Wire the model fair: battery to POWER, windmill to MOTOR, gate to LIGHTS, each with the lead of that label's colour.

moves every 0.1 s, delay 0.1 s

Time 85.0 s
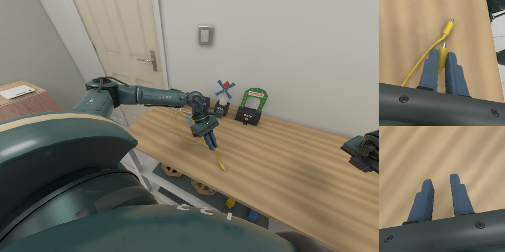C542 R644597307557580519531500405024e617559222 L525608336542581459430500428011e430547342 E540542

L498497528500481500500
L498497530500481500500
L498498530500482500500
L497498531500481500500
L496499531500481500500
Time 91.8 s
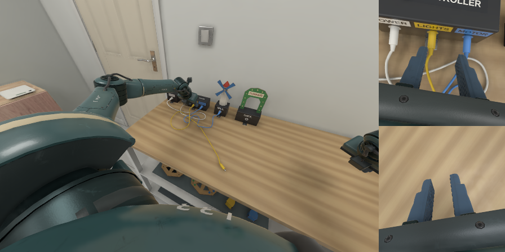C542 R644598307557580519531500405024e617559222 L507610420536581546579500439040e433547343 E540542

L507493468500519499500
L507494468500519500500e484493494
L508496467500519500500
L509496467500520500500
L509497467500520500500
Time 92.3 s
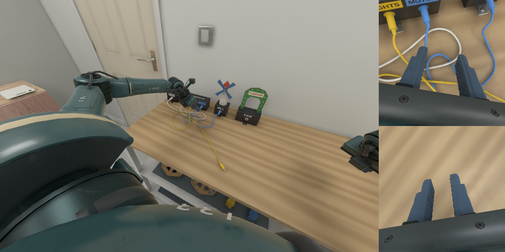C542 R644597307557580519531500405024e617559222 L511606400551581529549500413040e425544340 E540542

L509498467500519500500
L509498466500519499500
L509498467500519499500
L510499466500519500500
L510500465499519500500
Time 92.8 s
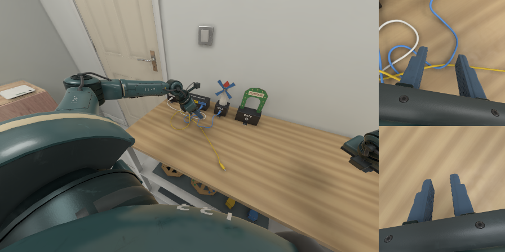C542 R644597307557580519531500405024e617559222 L516604384559580512519500402040e422545338 E540542

L510500466499519500500
L509500467500519500500
L510500466500520499500
L510500466500520499500
L510501466500519500500
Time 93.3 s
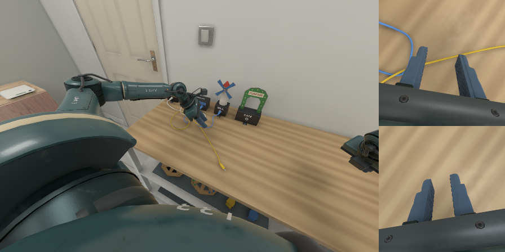C542 R644597307557580519531500405024e617559222 L521605365559580490483500401040e423546339 E540542

L510501466500519500500
L510502467500519500500
L510502468500519500500
L509503468499519500500e514502506
L509503468499519500500e514501506
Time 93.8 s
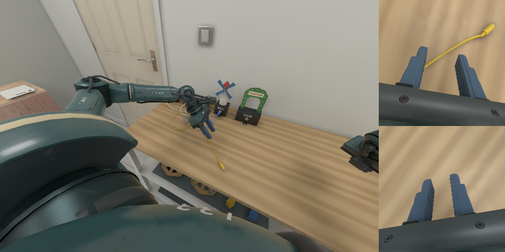C542 R644597307557580519531500405024e617559222 L526605347552580469449500414040e428548341 E540542

L509503469500519500500e516503506
L509504470500519500500e518505506
L509505471500519499500e520505506
L508506472499519499500
L507507473499519500500
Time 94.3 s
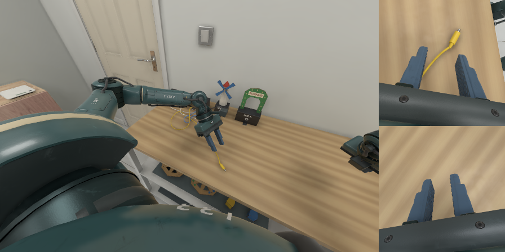C542 R644598307557580519531500405024e617559222 L531608331538579453422500438040e439550344 E540542

L506508478500516500500
L505509482500513500500
L504510487500508500500
L503511492
L501508496
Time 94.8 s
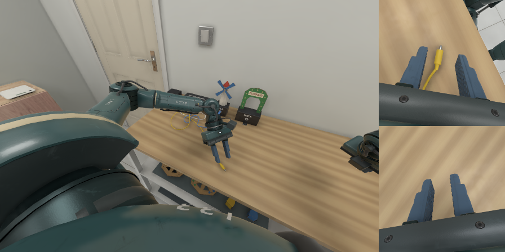C542 R644598307557580519531500405024e617559222 L534613321526579444409500458040e446554346 E540542

L500503498500500500500
hold
hold
L501507501500500500482
L502514502500499500500
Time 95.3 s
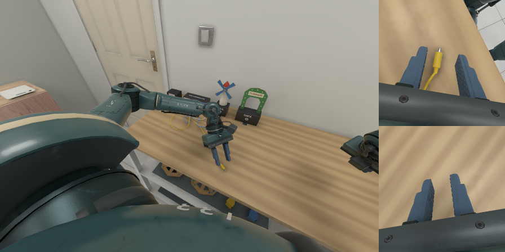C542 R644598307557580519531500405024e617559222 L534615320526579444409500458040e447554346 E540542

L501515501
L500512500
L500510500
L500508500
L500505500
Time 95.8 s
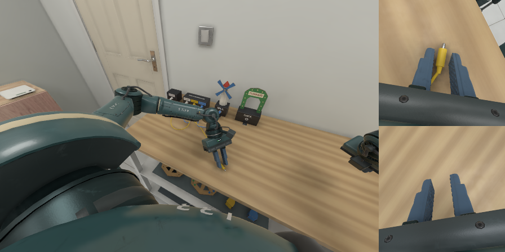C542 R644598307557580519531500405024e617559222 L534621320527579445410500457022e448557345 E540542

L500504500
hold
hold
L500499500500500500478
hold
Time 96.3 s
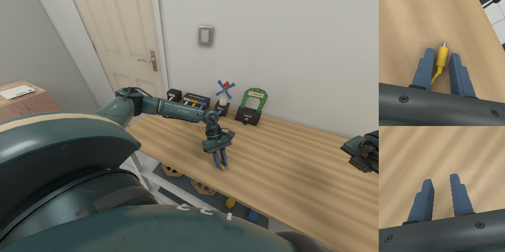C542 R644598307557580519531500405024e617559222 L534622320526579445410500457020e448558345 E540542

hold
hold
hold
hold
L500495501
L501490502
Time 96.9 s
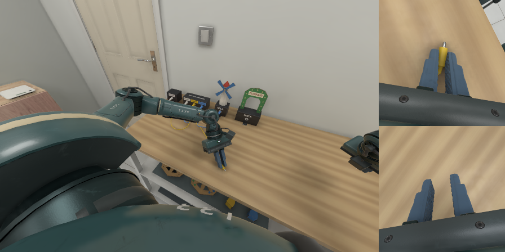C542 R644598307557580519531500405024e617559222 L534621320526579445410500457011e448557345 E540542

L503485504500497500500
L505482507500493500500
L508481511500487500500
L510483514500482500500
L510486515500481500500e490490500
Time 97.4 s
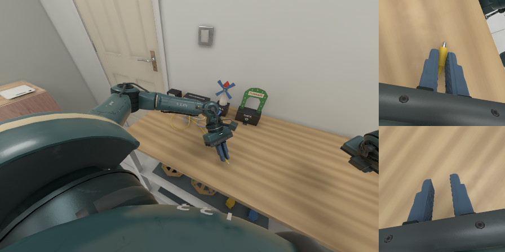C542 R644598307557580519531500405024e617559222 L538613325536579450419500441011e445554345 E540542

L511489516500481500500e492491500
L512492517500481500500e495494500
L512493517500480499500e496494500
L512494518500480499500
L513494519500480500500
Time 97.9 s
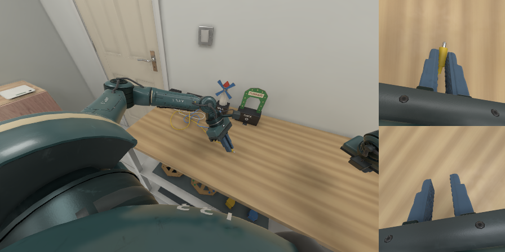C542 R644598307557580519531500405024e617559222 L544608334552579466445500416011e442550345 E540542

L513495518500481500500
L513496518500481500500
L513496519500480500500
L513497519500480500500
L513498519500481500500
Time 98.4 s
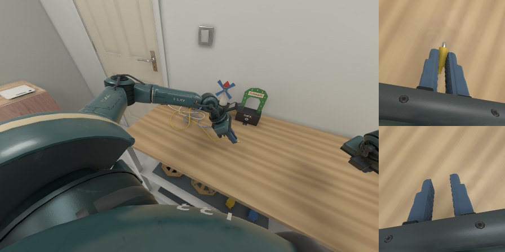C542 R644598307557580519531500405024e617559222 L551606344560579487479500402011e445548346 E540542

L513499519500481500500
L513499520500480500500
L513499520500480500500
L514500520500480500500
L514501519500480500500
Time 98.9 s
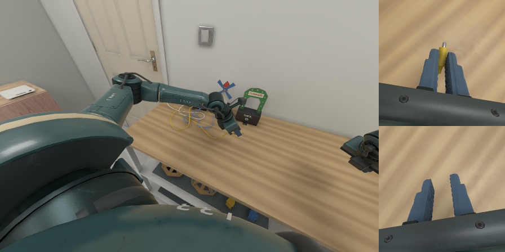C542 R644598307557580519531500405024e617559222 L559605355561579509515500401011e452547347 E540542

L513501519500480499500e517501501
L513501520500480499500e520499501
L513501520500480500500e522502500
L513502520500481500500e522505499
L513503519500481500500e524505498
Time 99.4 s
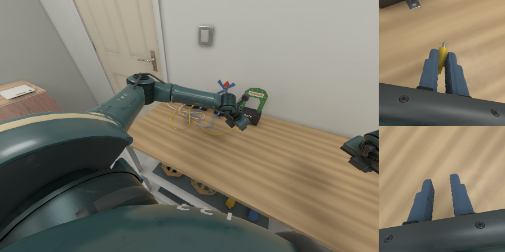C542 R644598307557580519531500405024e617559222 L566606366554579531550500413011e463548347 E540542

L513504519500480500500e527504497
L513505519500480500500
L513506520500481500500
L513508520500481500500
L513509519500481500500
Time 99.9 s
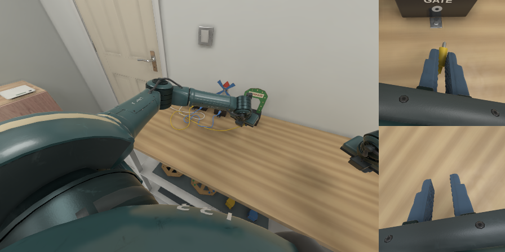C542 R644598307557580519531500405024e617559222 L574610377537579549580500440011e478551345 E540542

L512510518500484500500
L510511516500487500500
L507513513500493500500
L506512510
L503507506
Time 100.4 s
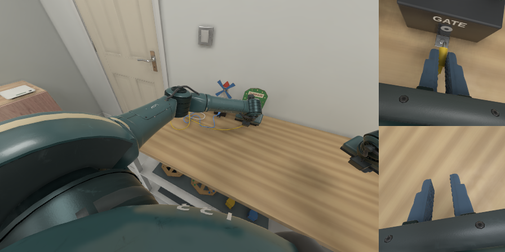C542 R644598307557580519531500405024e617559222 L578616385529579554588500453011e491555339 E540542

hold
hold
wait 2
L501500501
L502500503500499500500
L503500504
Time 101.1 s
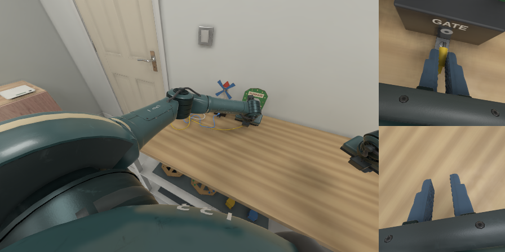C542 R644598307557580519531500405024e617559222 L579616385529579554588500453011e492556339 E540542

L503500504
L502500505
L502500505
L503500504
L503500504
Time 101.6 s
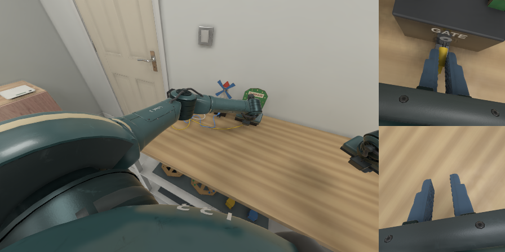C542 R644598307557580519531500405024e617559222 L580616388529579554588500453011e494556338 E540542

L502500504
L502499505
L502499506
L503500507
L503500507
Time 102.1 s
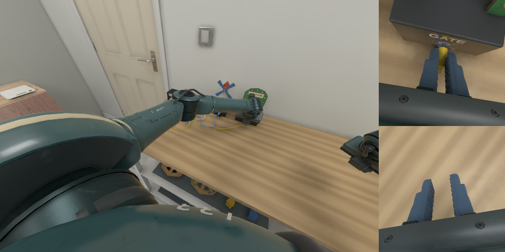C542 R644598307557580519531500405024e617559222 L581616390528579554588500453011e496556337 E540542

L504500508
L504500509
L504500508
hold
hold
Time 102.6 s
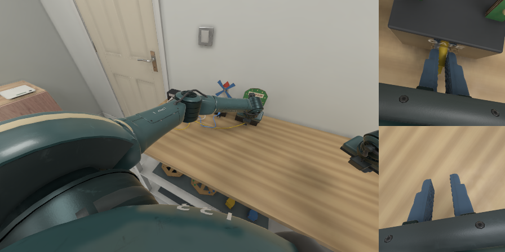C542 R644597307557580519531500405024e618559222 L582616391528580553588501453011e498556336 E540542

L501500503
L499500499
hold
hold
hold
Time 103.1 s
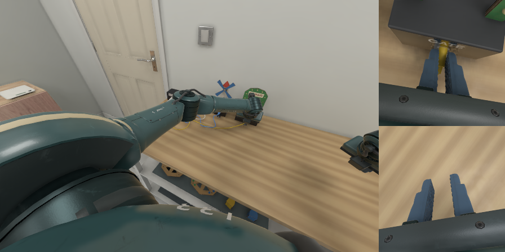C542 R644598307557580519531500405024e617559222 L581616390529579554588500453011e496556336 E540542

hold
L499500499500500500513
hold
hold
hold
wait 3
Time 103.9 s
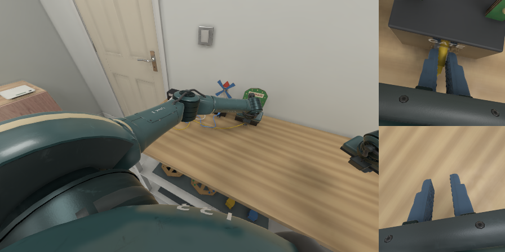C542 R644598307557580519531500405024e617559222 L581616390529579554588500453021e496556337 E540542

hold
hold
hold
L499494497
L497487494
L494479489
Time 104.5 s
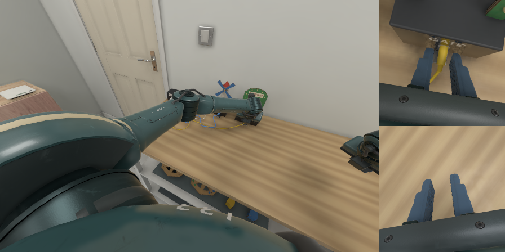C542 R644598307557580519531500405024e617559222 L581614389529579554588500453024e494555338 E540542

L491472484500500500536
L488466477
L485464471
L482465468e478480510
L481466466e480480508
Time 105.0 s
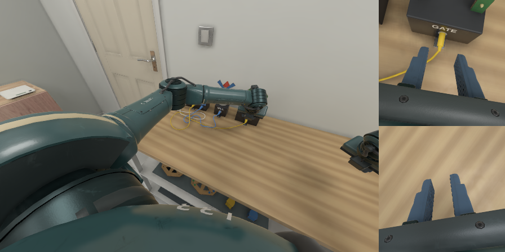C542 R644598307557580519531500405024e617559222 L575598377529579555588500453046e483546344 E540542

L481468465e483482506
L481469465e485484505
L482473468e487485503
L485477473e491489502
L490483480e494491501
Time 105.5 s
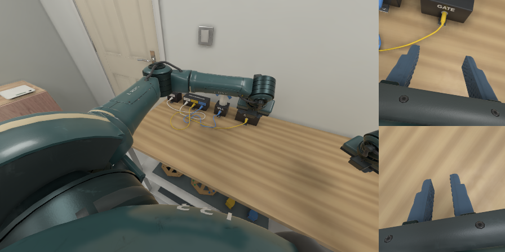C542 R644597307557580519531500405024e617559222 L565581360529579555588500453060e475537346 E540542

L494488487e498493500
L497495494
hold
hold
L500501500
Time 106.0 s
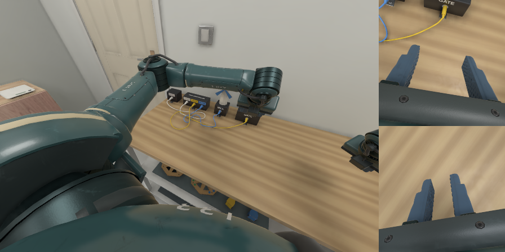C542 R644597307557580519531500405024e617559222 L562577355529579554588500453060e474535346 E540542

hold
hold
hold
L500501499
hold
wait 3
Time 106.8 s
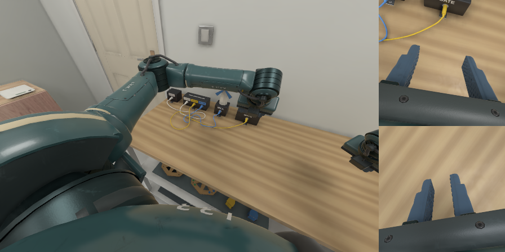C542 R644597307557580519531500405024e617559222 L562577355529579554588500453060e474535346 E540542

hold
hold
hold
hold
hold
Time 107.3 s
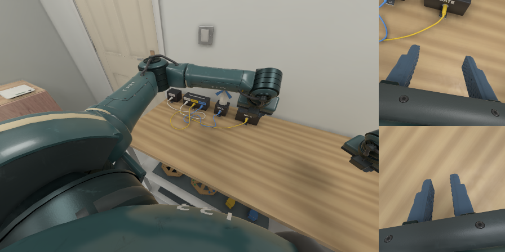C542 R644597307557580519531500405024e617559222 L562577355529579554588500453060e474535346 E540542

done
